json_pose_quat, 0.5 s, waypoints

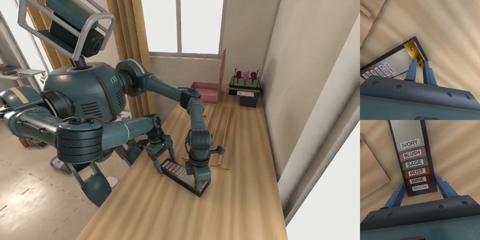R 357 65 17, 29 -1 -96, -5 -100 -1, 79. L 534 35 43, 1 0 -100, 71 -70 1, 16. Base. Camera 699 -300 563, -49 68 -54, 82 57 -3
{"right": {"position": [0.357, 0.065, 0.017], "rotation": [0.001, -0.989, 0.026, -0.149], "gripper": 0.079}, "left": {"position": [0.534, 0.035, 0.043], "rotation": [0.004, 0.922, 0.386, 0.006], "gripper": 0.016}, "base": [0.000, 0.000, 0.000]}

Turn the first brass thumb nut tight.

{"right": {"position": [0.358, 0.064, 0.017], "rotation": [0.000, -0.988, 0.027, -0.149], "gripper": 0.073}, "left": {"position": [0.533, 0.035, 0.043], "rotation": [0.000, 0.969, 0.246, 0.005], "gripper": 0.010}}
